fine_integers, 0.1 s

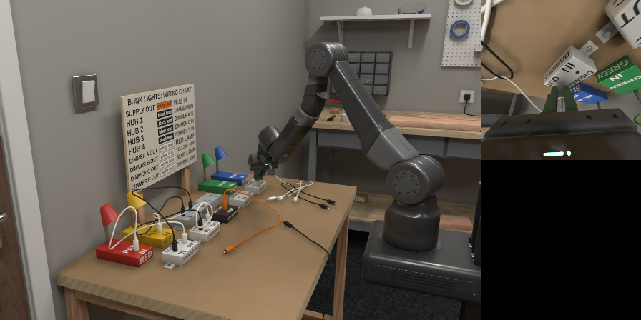R 627 -315 54, 38 -46 -81, 77 64 0, 12. Base. Camera 81 1183 567, 37 -89 -27, -92 -38 -1
62696,-31544,5410,10732,23077,-3567,1209,0,0,0

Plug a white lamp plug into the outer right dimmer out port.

62685,-31583,4375,10752,23140,-3513,36,13,-18,3
